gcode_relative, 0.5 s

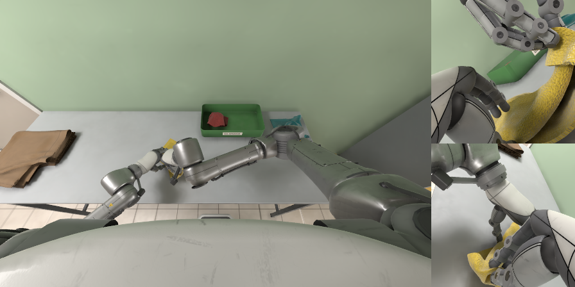R 362 169 908, -4 -7 -100, 50 86 -9, 0, tips 17 39 135, 27 54 136, 7 57 136, -11 51 132. L 438 248 836, 39 -27 -88, -72 50 -47, 42, tips 14 -22 134, 24 -80 135, 6 -80 135, -12 -80 132. Base. Head 0 57. Camera 123 2 1494, 54 0 -84, 0 -100 0

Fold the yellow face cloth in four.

T2 G91 G1 X0.7 Y-1.2 Z-1.8 A0.0 B0.0 C0.0 S42.0
